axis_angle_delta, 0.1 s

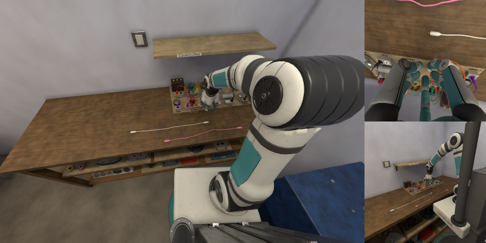R 558 -4 137, 27 -12 -96, 66 75 9, 24, tips 0 -20 147, 19 -6 147, 12 16 147, -11 16 147, -19 -6 147. Base. Camera 14 185 723, 58 -2 -81, -3 -100 0

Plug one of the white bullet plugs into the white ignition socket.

position: -1.0 0.3 -0.3; rotation: -0.10 0.32 0.94 9.6; gripper: 2.3; thumb: 0.0 0.0 0.0; index: 0.0 0.0 0.0; middle: 0.1 0.0 0.1; ring: -0.1 0.0 0.0; little: 0.0 0.0 0.0
base: 0.0 0.0 0.0
